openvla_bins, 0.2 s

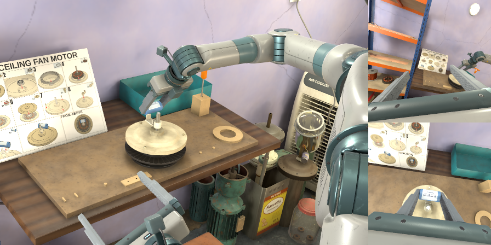R -101 -51 1590, -43 47 77, 77 -24 59, 61. L -134 150 969, -54 -39 75, 78 -56 28, 128. Base. Camera 920, 10 -87 -48

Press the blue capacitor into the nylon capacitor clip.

128 134 130 128 128 128 97 128 128 128 128 128 128 255 128 128 128
